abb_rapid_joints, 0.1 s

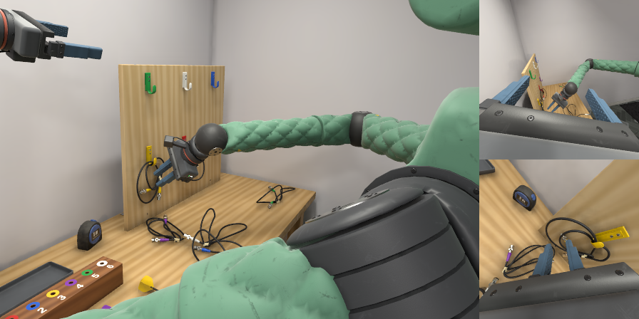R joints 87 39 -91 112 -134 56 -1, 849 -19 173, 68 35 -65, 73 -20 66, 26. L joints 54 40 -8 110 -65 71 -40, 708 245 537, 18 -98 -7, -94 -15 -31, 110. Torso joints 584. Base. Camera -21 514 522, 69 -67 -27, -69 -72 5
T_ROB_R: MoveAbsJ [87.0,39.4,-90.7,111.7,-134.1,56.1,-0.8], vmax, fine, tool0;
T_ROB_R: g_MoveTo 26.3;
T_ROB_L: MoveAbsJ [53.8,40.3,-8.0,110.4,-64.8,70.6,-39.8], vmax, fine, tool0;
T_ROB_L: g_MoveTo 110.0;
Set_torso [583.8];
Set_base [0.0,0.0,0.0];

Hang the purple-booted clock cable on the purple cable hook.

T_ROB_R: MoveAbsJ [84.3,38.3,-88.7,111.8,-137.8,60.1,9.1], vmax, fine, tool0;
T_ROB_R: g_MoveTo 30.3;
T_ROB_L: MoveAbsJ [53.9,40.3,-8.1,110.3,-64.8,70.6,-39.8], vmax, fine, tool0;
